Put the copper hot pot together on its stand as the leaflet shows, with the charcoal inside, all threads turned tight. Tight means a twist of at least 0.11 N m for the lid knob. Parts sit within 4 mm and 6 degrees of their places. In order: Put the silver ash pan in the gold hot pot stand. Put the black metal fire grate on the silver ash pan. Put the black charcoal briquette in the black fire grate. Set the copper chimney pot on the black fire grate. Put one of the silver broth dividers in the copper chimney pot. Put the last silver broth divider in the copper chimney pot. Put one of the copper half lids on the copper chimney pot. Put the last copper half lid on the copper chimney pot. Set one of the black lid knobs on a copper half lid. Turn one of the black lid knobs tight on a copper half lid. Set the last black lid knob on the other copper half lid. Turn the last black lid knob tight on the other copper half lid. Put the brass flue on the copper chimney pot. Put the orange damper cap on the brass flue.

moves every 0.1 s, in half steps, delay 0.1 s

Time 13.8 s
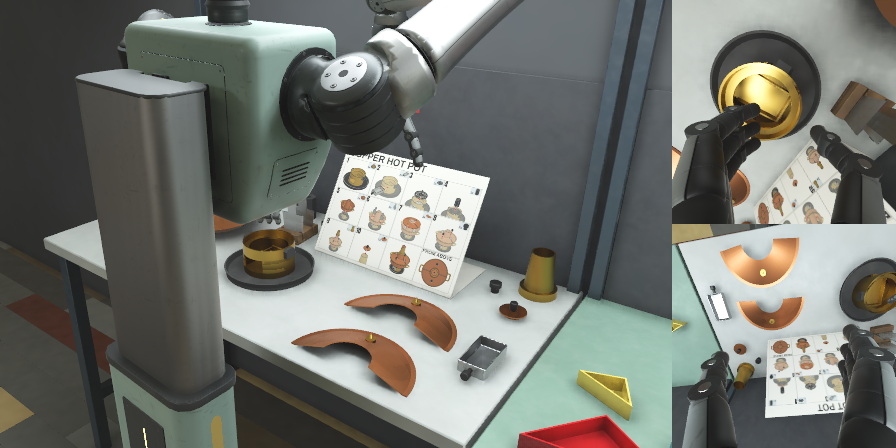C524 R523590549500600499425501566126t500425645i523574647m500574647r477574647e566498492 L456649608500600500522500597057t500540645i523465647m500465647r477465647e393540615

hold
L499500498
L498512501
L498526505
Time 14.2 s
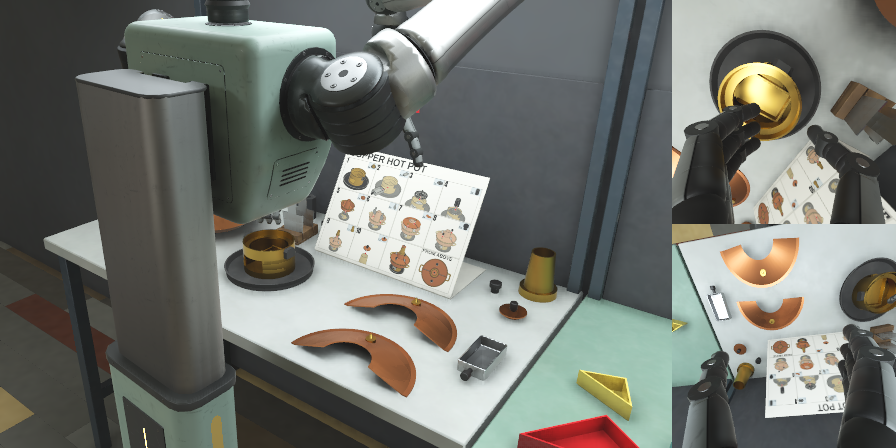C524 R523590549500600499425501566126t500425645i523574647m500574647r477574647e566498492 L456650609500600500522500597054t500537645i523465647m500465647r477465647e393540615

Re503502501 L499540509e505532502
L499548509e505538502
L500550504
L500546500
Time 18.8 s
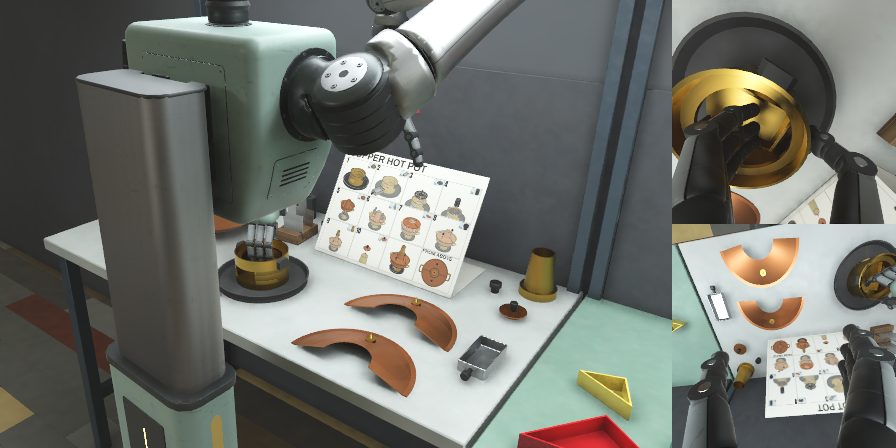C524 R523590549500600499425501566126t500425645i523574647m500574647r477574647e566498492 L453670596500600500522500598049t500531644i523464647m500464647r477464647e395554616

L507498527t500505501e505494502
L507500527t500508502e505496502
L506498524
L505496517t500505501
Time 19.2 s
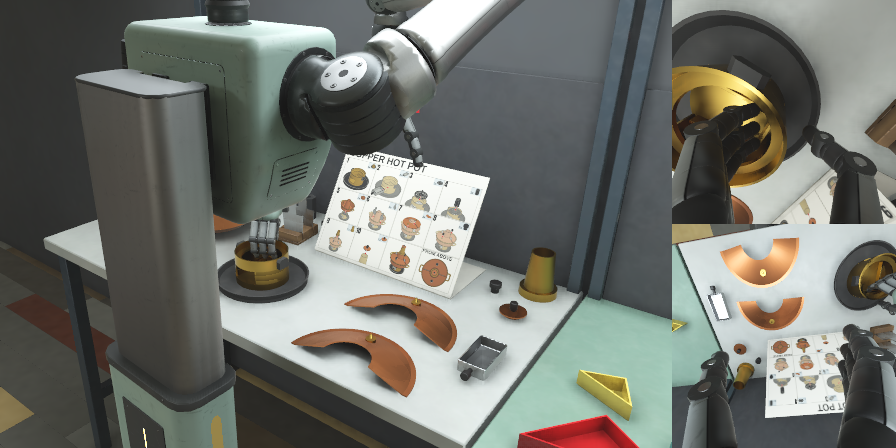C524 R523590549500600499425501566126t500425645i523574647m500574647r477574647e566498492 L454670602500600500522500598050t500532644i523464647m500464647r477464647e396553616

L504496514t500503500
L503498512
L504498516
L505498517i500504500r500503500
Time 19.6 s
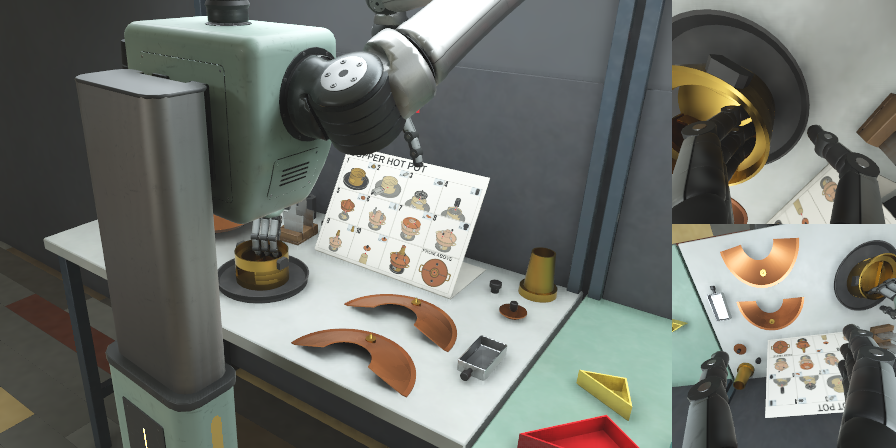C524 R523590549500600499425501566126t500425645i523574647m500574647r477574647e566498492 L455670605500600500522500598055t500537645i523461647m500464647r477461647e396552616

L506496519i500507499r500506499
L508496523i500510499r500508499
L508496525i500512499r500510499
Li500516499m500504500r500513499
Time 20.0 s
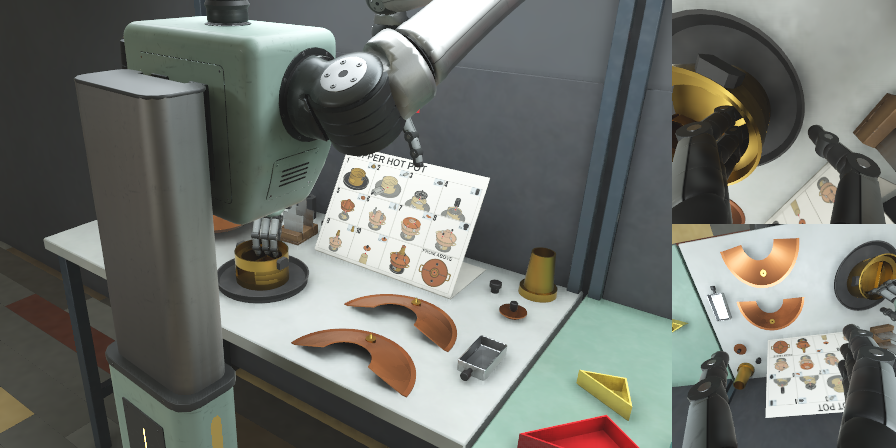C524 R523590548500600499425500566126t500425645i523574647m500574647r477574647e566498492 L455670607500600499522501597058t500538645i523454647m500461647r477456647e397553616

Li500518499r500516499
Li500520499m500506500r500518499
Li500521498m500506499r500519498
Li500522498r500519498
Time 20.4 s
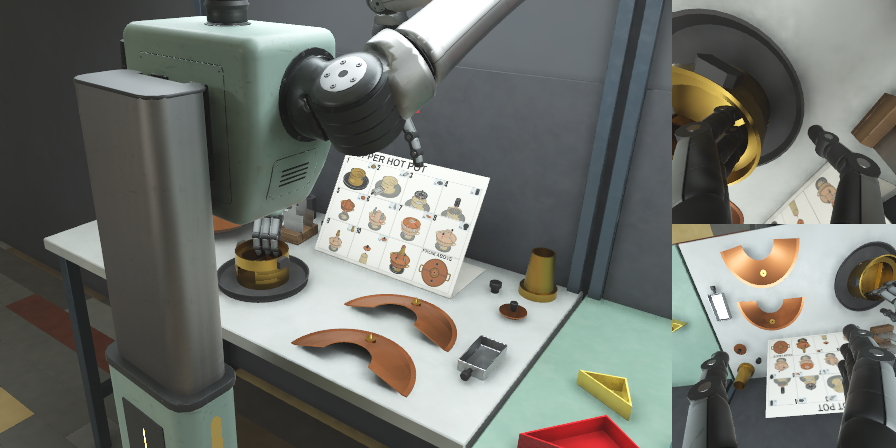C524 R523590548500600499425500566126t500425645i523574647m500574647r477574647e566498492 L455670607500600499522501597058t500538645i523455647m500462647r477457647e397553616

Li500522497r500519498
Li500521497r500518498
Li500520497r500517498
Li500519497m500501500r500516498
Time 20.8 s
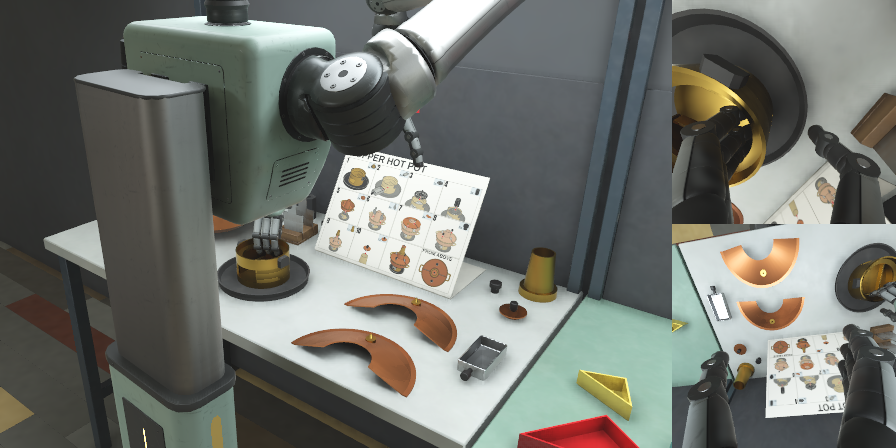C524 R523590548500600499425500566126t500425645i523574647m500574647r477574647e566498492 L455671608500600499522501597054t500538645i523462646m500466646r477463647e397553616

Li500519497m500498501
hold
L503494507
L501494493i500517497m500497500
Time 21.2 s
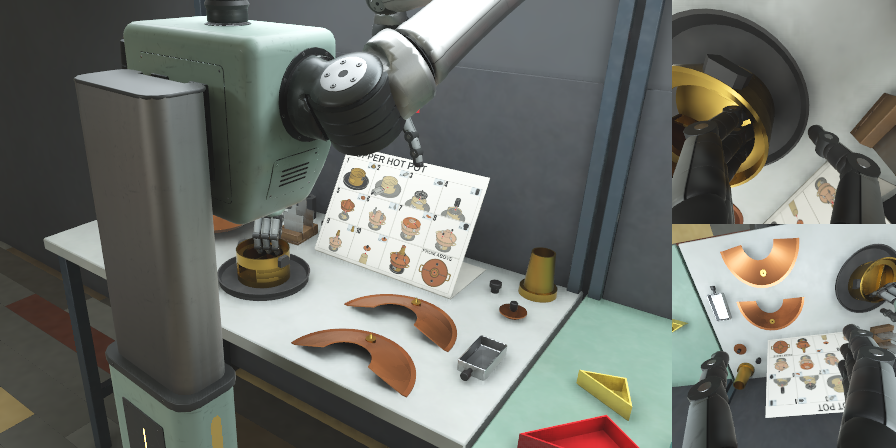C524 R523590548500600499425500566126t500425645i523574647m500574647r477574647e566498492 L455670608500600500522500597053t500538645i523464646m500467646r477465647e397553616

L498492479m500496500
L495492467r500508498
L494476466i500506498m500499500r500503499
L495454474i500499500m500501500r500498500
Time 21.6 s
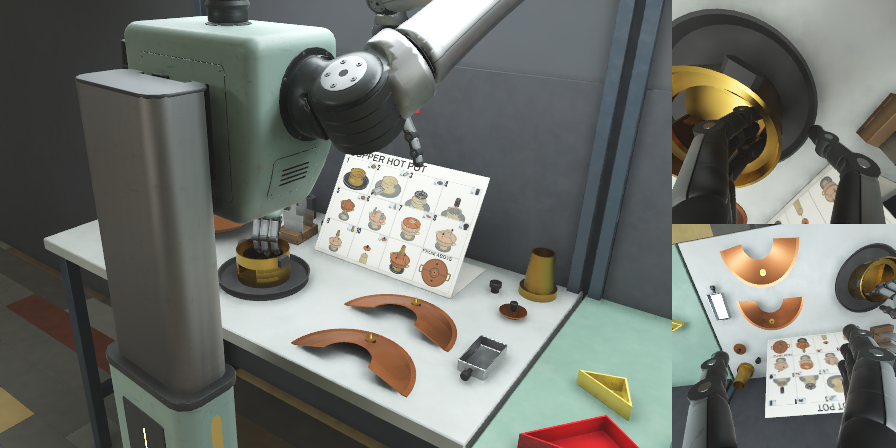C524 R523591549500600499425501566126t500425645i523574647m500574647r477574647e566498492 L455670604501600500522500598056t500538645i523477645m500463646r477476645e396553616

L496442484i500496501m500501500r500490501e489468500
L498438490i500488502r500489502
L498444494i500488502r500491501
L500456496i500490501r500495501
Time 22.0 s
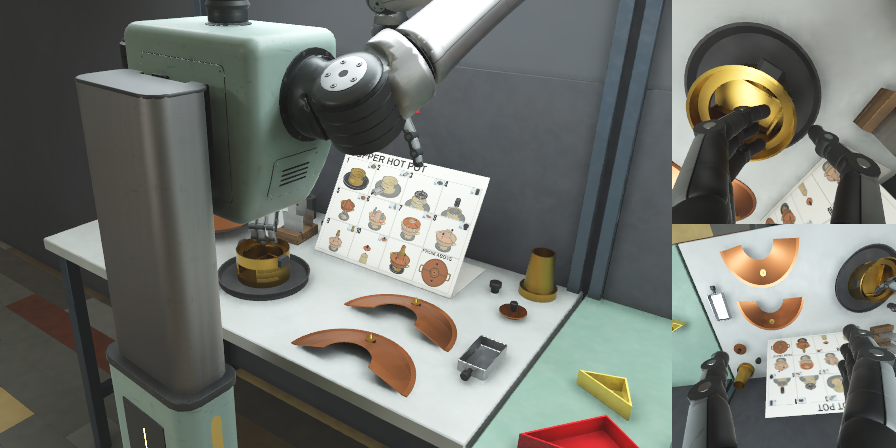C524 R523590549500600499425500566126t500425645i523574647m500574647r477574647e566498492 L454659600501600500522500598056t500538645i523474645m500464647r477469646e393547616

L501472497
hold
hold
R503500497 L499496498
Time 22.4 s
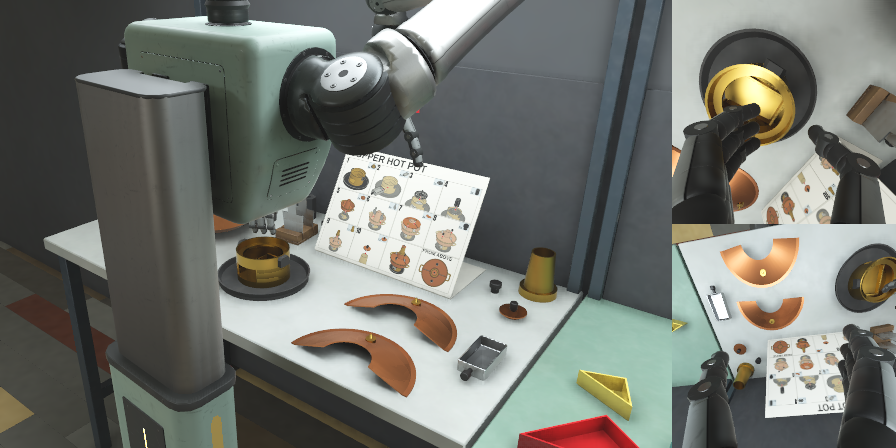C524 R523590549500600499425501566126t500425645i523574647m500574647r477574647e566498492 L454652600501600500522500598056t500538645i523465646m500464647r477465647e391545615

R513506495t500503500i500496500m500496500r500496500 L501486502
R526516494t500507500i500493500m500493500r500493500 L503474507
R544532492t500510500i500490500m500490500r500490500 L505454513
R561546490500498500500t500510500i500490500m500490500r500490500 L509436520
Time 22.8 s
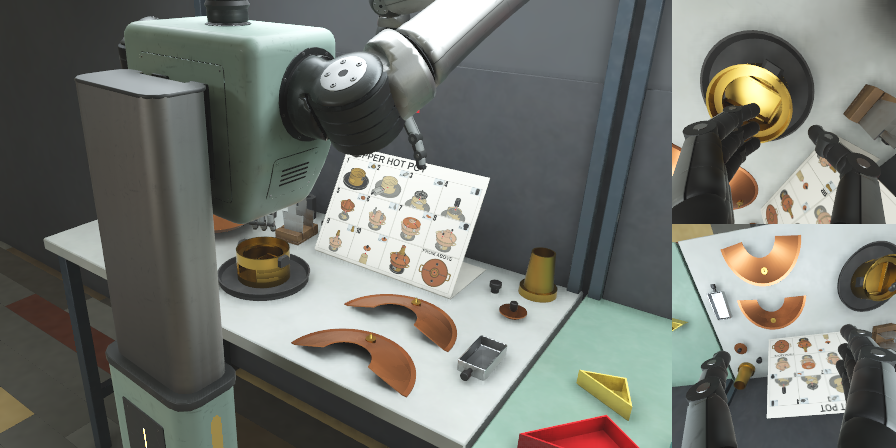C524 R526592548500600499425501566124t500428645i523569647m500569647r477569647e567499491 L454650601501600500522500598056t500538645i523465646m500464647r477464647e390543615

R571558483t500509499i500490499m500490499r500490499 L509426527
R575564477502498499500t500507499i500490499m500490499r500490499e535536470 L510420528
R571566472t500506500i500490500m500490500r500490500e534536466 L510420528e499452498
R566568466502498499500t500506500i500495500m500495500r500495500e534540466 L508418529e507442495
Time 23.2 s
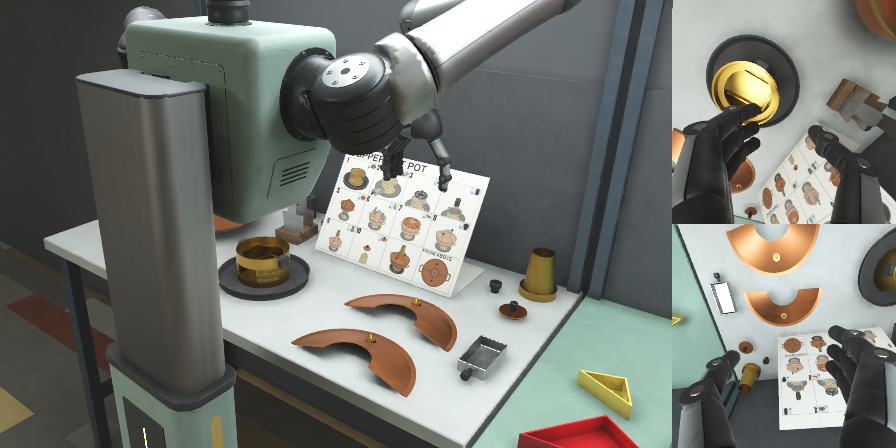C524 R541605546500600499424500565099t500439645i523556646m500556646r477556646e575507485 L456635607501600500522500598056t500538645i523465646m500464647r477464647e387537614

R563570460t500508500i500496500m500496500r500496500e533542464 L508418529e507438491
R559568455502498499500t500502500 L510422528e509446492
R552572450t500508501i500492500m500492500r500492500 L510424528e511448491
R546572444502498499500t500500499i500499500m500499500r500499500 L508430525e511454491
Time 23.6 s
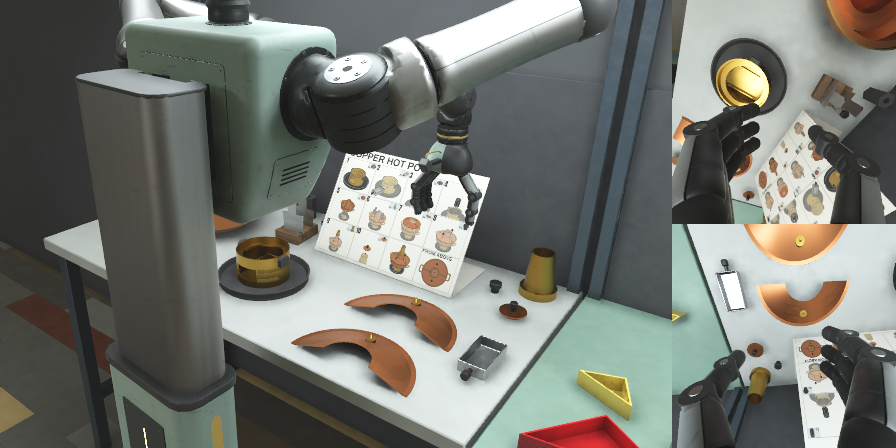C524 R555620538500600500423500564087t500445645i523550646m500550646r477550646e582516477 L458617615501600500522500598056t500538645i523465646m500464647r477464647e387525612

R538570441t500503499e525556452 L505448517e510468493
R533572434500498500500t500502499e526570443 L502466510e511476495
R526570433e521576437 L500484504e510484498
R519570427501498497500e516568435 L500494500
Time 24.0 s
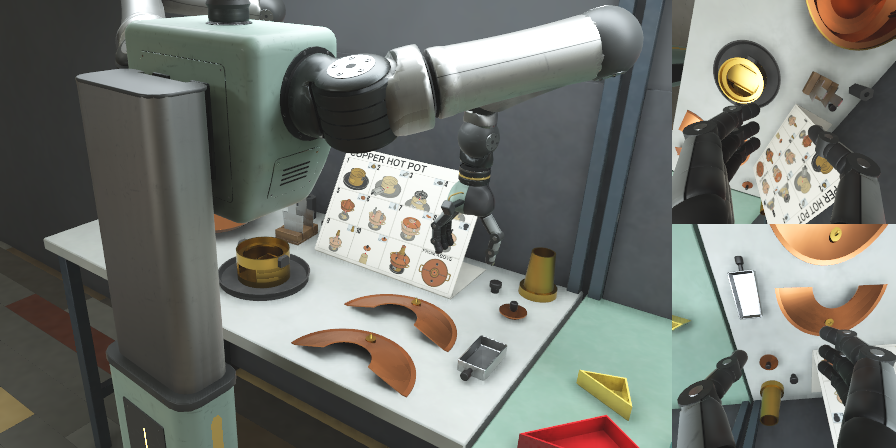C524 R563637525499600500422500562083t500448645i523548646m500548646r477548646e588528465 L459606619500600500522500598056t500538645i523465646m500464647r477464647e388517610

R512568425e509564433
R507566425500498500500e503558431
R502562428500498500500 L497498499
R500556437e496544443
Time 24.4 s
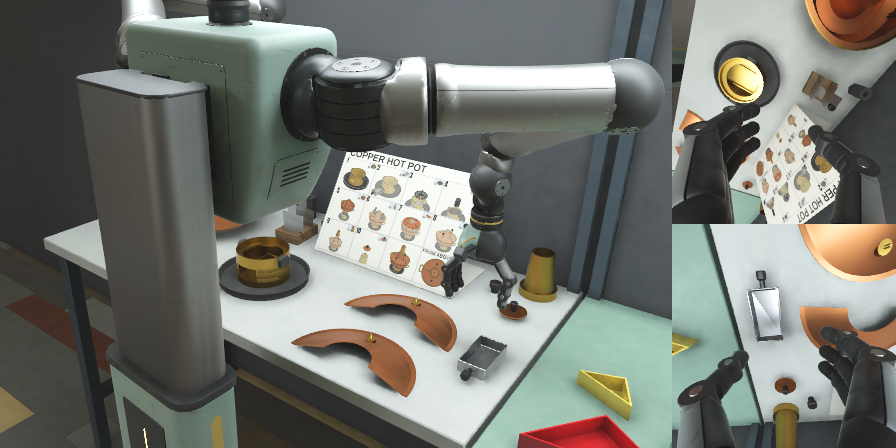C524 R567653508500600500421500561082t500449645i523549646m500549646r477549646e590542450 L459605619500600500522500598056t500538645i523465646m500464647r477464647e388517609

R498542453e494534461
R498528470e495522478
R497514488e500508494
hold
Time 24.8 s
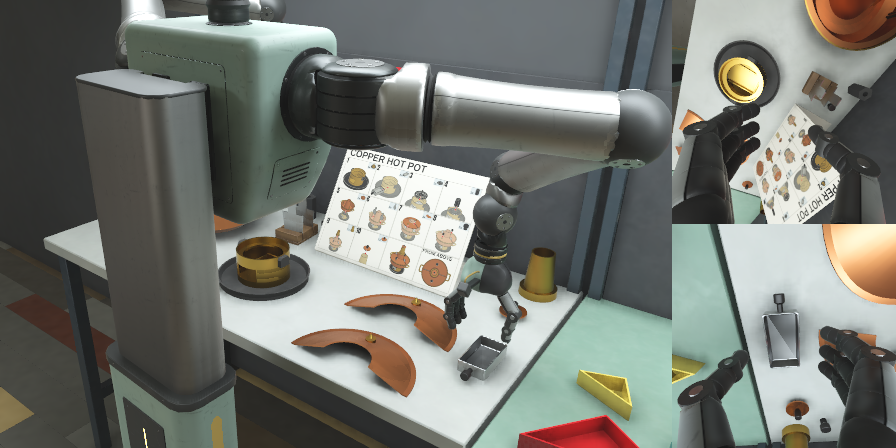C524 R567662498500600500421500561082t500449645i523549646m500549646r477549646e589550440 L459605619500600500522500598056t500538645i523465646m500464647r477464647e388516609

hold
hold
hold
hold
hold
